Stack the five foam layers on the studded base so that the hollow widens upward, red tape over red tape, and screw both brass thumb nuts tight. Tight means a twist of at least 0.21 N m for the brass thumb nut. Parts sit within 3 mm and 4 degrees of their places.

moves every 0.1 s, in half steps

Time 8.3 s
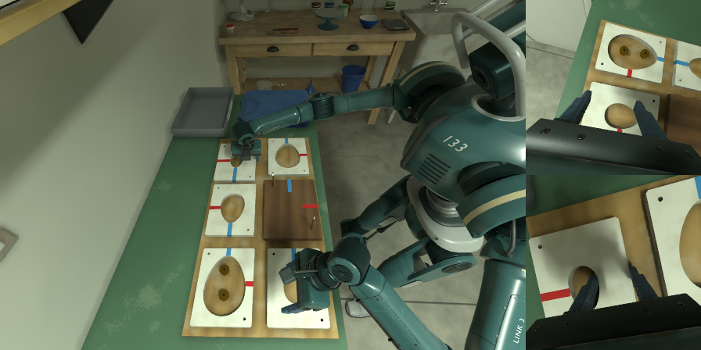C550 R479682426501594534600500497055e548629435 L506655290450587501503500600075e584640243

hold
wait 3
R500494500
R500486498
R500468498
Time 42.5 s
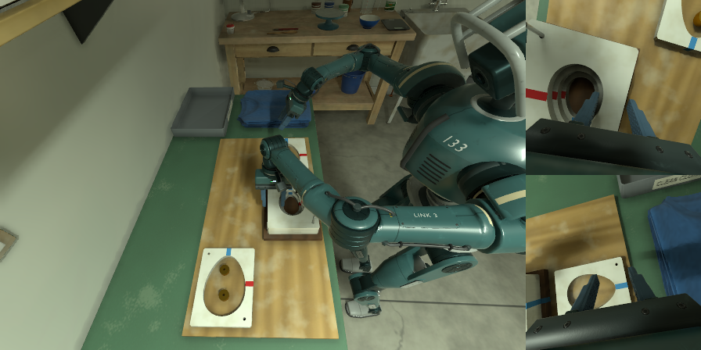C550 R511657450450587501502500600052e600614493 L502670362498597477400498501050e540610309

R522556503 L498470498500502500500
R526568503500500502500 L496456490498508500491
R526566503 L493444478496518500500
R520552501 L486440457492530502500
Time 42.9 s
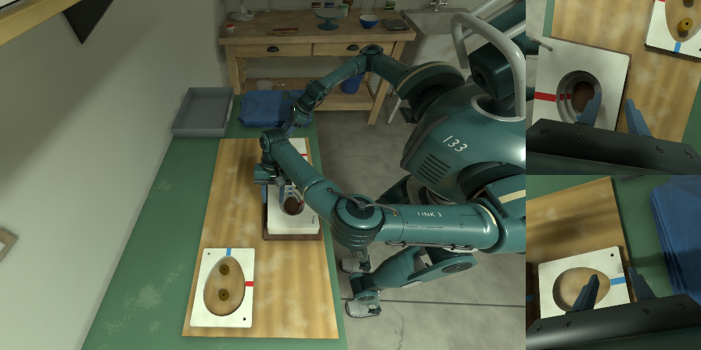C550 R516670451449586501502500600052e605615494 L501662359496597476400498508041e540605307

R510532500 L479446437490540502500
R502518500502502500500 L471458419488546501500
R500510500 L468472407488548501500
R500504500500500500500 L466484401490548504500
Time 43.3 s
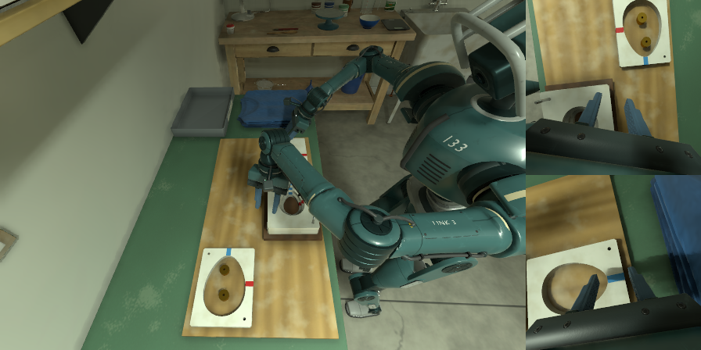C550 R517675451449586503503499600052e605616494 L495652343486595471408498539041e541598294

L464490398490548504500
L464496400490546506500
L464500400492546506500
L466504401492546506500
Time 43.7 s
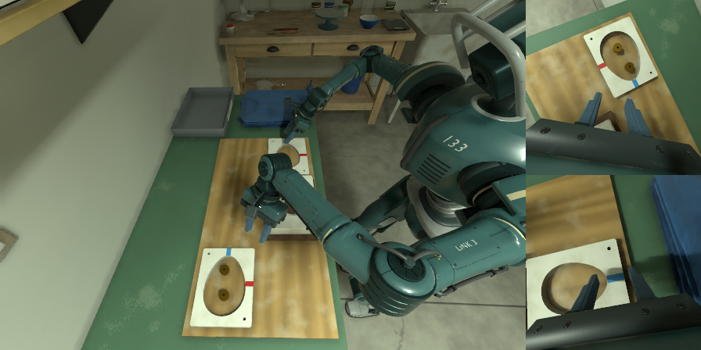C550 R517675451449586502503499600052e605616494 L487651322472592472427498568041e546597276

L464506398492546508500
L466508403494546510500
L466508404496546510500e549504426
L466510404496548510500
